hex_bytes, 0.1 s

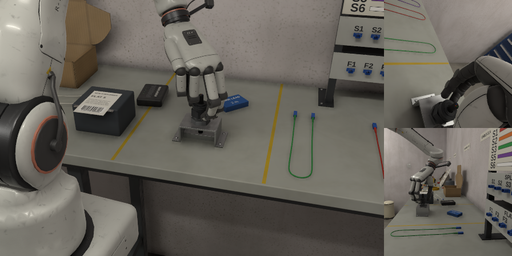R 23 472 899, 0 100 0, 50 0 -86, 53, tips 21 29 176, 33 104 178, 9 104 178, -14 57 94, -30 56 85. Camera 1418, 0 51 86, 100 0 0

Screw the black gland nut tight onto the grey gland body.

7FC8028028018055A79BD800800800800800800800800800800800800800800800
